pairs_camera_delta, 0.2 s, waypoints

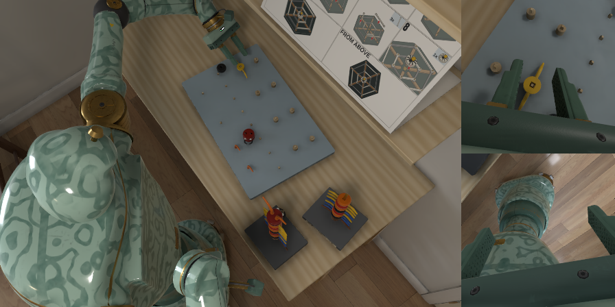R -24 283 860, 11 39 92, 10 91 -40, 110. L 27 -315 1328, 59 71 39, -69 69 -20, 36. Base. Camera 1187, -11 -38 -92

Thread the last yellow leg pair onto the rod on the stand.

R: position x=+0 y=+0 z=+0 | L: position x=+2 y=+8 z=+15 rotation rx=+0.5 ry=+0.0 rz=+0.0 | base forward=+0 left=+0 turn_left=+0.0
